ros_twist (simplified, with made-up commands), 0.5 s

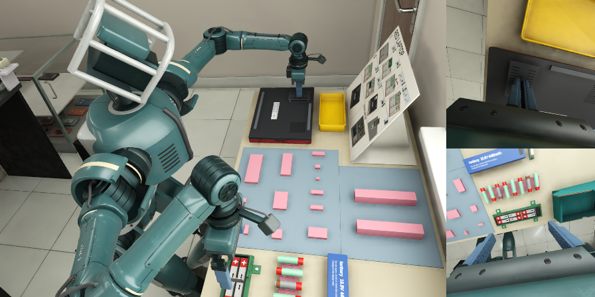R 351 -325 254, -1 0 -100, 0 -100 0, 110. L 421 536 44, 0 0 -100, 0 -100 0, 5. Base. Camera 507 -690 866, -26 71 -66, 97 21 -15

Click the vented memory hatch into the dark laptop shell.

right_twist: {linear: {x: 0.000, y: 0.000, z: 0.000}, angular: {x: 0.00, y: 0.00, z: 0.00}}
right_gripper: {position: 0.110}
left_twist: {linear: {x: 0.000, y: 0.000, z: -0.020}, angular: {x: 0.00, y: 0.02, z: 0.00}}
left_gripper: {position: 0.000}
cmd_vel: {linear: {x: 0.000, y: 0.000}, angular: {z: 0.000}}
